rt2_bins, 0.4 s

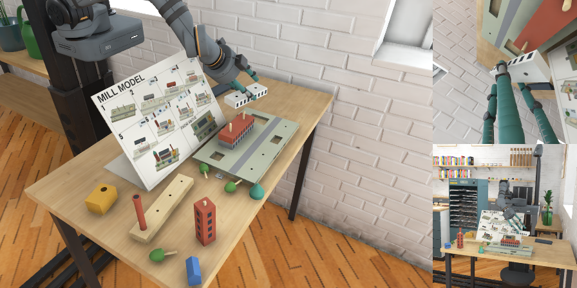R 656 114 162, 21 68 -70, -21 -67 -71, 63. Base. Camera 1066 -731 650, -43 67 -61, 84 54 0

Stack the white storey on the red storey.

0 134 75 123 128 129 180 148 128 128 128
